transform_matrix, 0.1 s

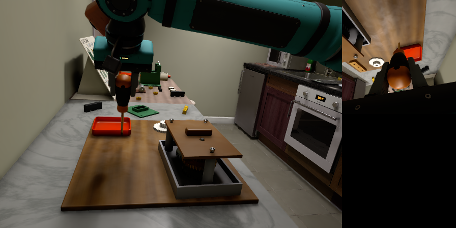R 891 -26 201, 11 -49 -86, 98 21 0, 33. Camera 775 509 334, 0 -95 -32, -100 -4 9
matrix: -0.185 0.977 0.106 0.891 0.844 0.213 -0.492 -0.026 -0.503 -0.001 -0.864 0.201; gripper: 0.033

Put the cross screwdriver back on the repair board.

matrix: -0.177 0.977 0.119 0.894 0.803 0.213 -0.557 -0.010 -0.570 -0.003 -0.822 0.156; gripper: 0.030
